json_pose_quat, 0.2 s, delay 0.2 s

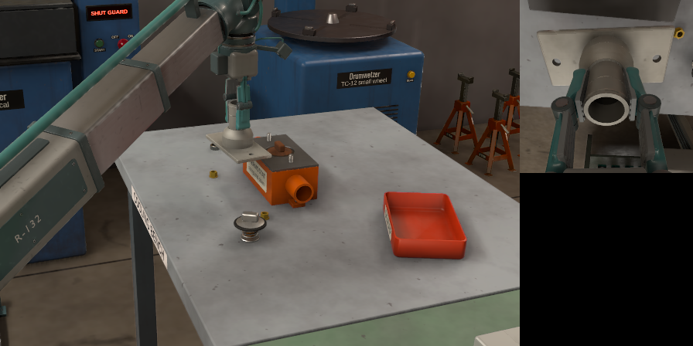R 613 473 155, 0 0 -100, 13 -99 0, 32. Base. Camera 197 -816 635, 31 86 -40, 94 -33 2
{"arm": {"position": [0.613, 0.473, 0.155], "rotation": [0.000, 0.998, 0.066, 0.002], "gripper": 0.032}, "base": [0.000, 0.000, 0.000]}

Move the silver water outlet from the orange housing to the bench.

{"arm": {"position": [0.537, 0.466, 0.088], "rotation": [0.002, 0.992, 0.127, 0.001], "gripper": 0.001}}
